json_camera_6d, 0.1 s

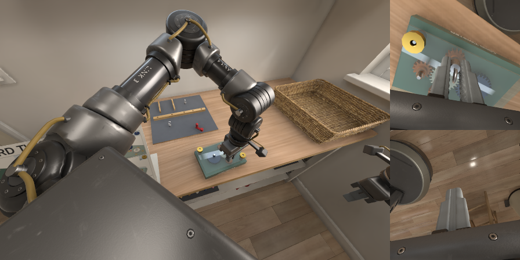R 472 203 393, 0 65 76, 99 -13 11, 0. L 148 114 545, 0 66 75, -83 42 -37, 14. Base. Head 33 49. Camera 1390, 0 -66 -75
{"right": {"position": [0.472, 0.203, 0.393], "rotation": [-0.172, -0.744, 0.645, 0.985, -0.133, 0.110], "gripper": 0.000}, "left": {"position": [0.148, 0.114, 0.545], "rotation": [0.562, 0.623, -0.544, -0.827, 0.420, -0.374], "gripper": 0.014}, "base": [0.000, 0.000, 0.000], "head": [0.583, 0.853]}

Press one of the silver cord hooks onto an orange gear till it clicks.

{"right": {"position": [0.472, 0.203, 0.394], "rotation": [-0.172, -0.744, 0.646, 0.985, -0.133, 0.110], "gripper": 0.000}, "left": {"position": [0.148, 0.121, 0.553], "rotation": [0.562, 0.622, -0.545, -0.827, 0.420, -0.373], "gripper": 0.006}, "base": [0.000, 0.000, 0.000], "head": [0.583, 0.853]}
